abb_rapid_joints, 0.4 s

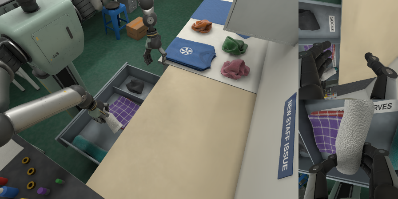R joints 98 36 -126 133 -47 -17 -93, 343 -88 797, 2 25 -97, 0 -97 -25, 26, tips 0 -23 145, 23 21 147, 0 21 146, -23 21 147. L joints 121 71 -119 125 -67 3 -34, 483 296 951, 26 -20 -95, 97 5 25, 79, tips 0 49 145, 23 -47 147, 0 -47 147, -23 -48 147. Torso joints 693. Base. Camera 832 -359 1592, -32 49 -81, 87 49 -4
T_ROB_R: MoveAbsJ [97.8,35.5,-125.6,133.0,-46.7,-17.0,-92.8], vmax, fine, tool0;
T_ROB_R: g_MoveTo 26.0;
T_ROB_R: Set_thumb [0.0,-22.8,145.0];
T_ROB_R: Set_index [23.0,21.3,146.7];
T_ROB_R: Set_middle [0.0,20.9,146.4];
T_ROB_R: Set_ring [-23.0,21.3,146.9];
T_ROB_L: MoveAbsJ [120.8,70.7,-118.7,125.3,-66.6,3.0,-34.4], vmax, fine, tool0;
T_ROB_L: g_MoveTo 79.0;
T_ROB_L: Set_thumb [0.0,49.3,145.1];
T_ROB_L: Set_index [23.0,-47.3,146.8];
T_ROB_L: Set_middle [0.0,-47.4,146.8];
T_ROB_L: Set_ring [-23.0,-48.0,147.0];
Set_torso [692.5];
Set_base [0.0,0.0,0.0];

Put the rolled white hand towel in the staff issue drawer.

T_ROB_R: MoveAbsJ [90.8,39.7,-125.0,129.9,-42.7,-19.5,-101.8], vmax, fine, tool0;
T_ROB_R: g_MoveTo 25.3;
T_ROB_R: Set_thumb [0.0,-22.2,144.9];
T_ROB_R: Set_index [23.0,20.8,146.7];
T_ROB_R: Set_middle [0.0,20.7,146.3];
T_ROB_R: Set_ring [-23.0,20.8,146.8];
T_ROB_L: MoveAbsJ [120.9,70.7,-118.7,125.3,-66.7,3.1,-34.3], vmax, fine, tool0;
T_ROB_L: g_MoveTo 79.6;
T_ROB_L: Set_thumb [0.0,49.8,145.1];
T_ROB_L: Set_index [23.0,-48.5,146.7];
T_ROB_L: Set_middle [0.0,-47.5,146.7];
T_ROB_L: Set_ring [-23.0,-48.4,147.0];
Set_base [0.1,0.0,0.0];
